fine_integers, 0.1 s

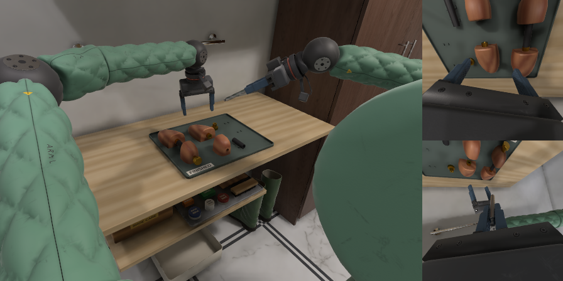R 682 -215 279, 59 57 -57, -69 72 0, 11. L 874 -126 140, 8 -12 -99, 17 98 -11, 93. Base. Camera 58 206 546, 77 -37 -52, -41 -91 4
68232,-21481,27925,-8255,20498,4337,1124,87409,-12601,13994,2523,30403,-1725,9272,0,0,0

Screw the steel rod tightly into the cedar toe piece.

68241,-21519,27979,-8261,20510,4347,0,89589,-15243,10381,-1459,31151,-442,9271,5,-14,4
